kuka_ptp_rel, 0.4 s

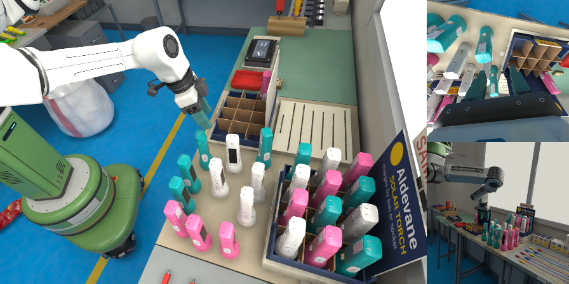R joints 81 94 -117 135 55 -59 66, 743 -160 177, 32 -1 -95, 2 100 0, 51. Torso joints 515. Base. Camera 786 -618 630, -5 63 -78, 99 -6 -11

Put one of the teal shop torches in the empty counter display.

PTP_REL {A1 4.38, A2 1.19, A3 -0.96, A4 1.14, A5 0.01, A6 2.34, A7 -3.63}
SET_torso({t1 -4.4})
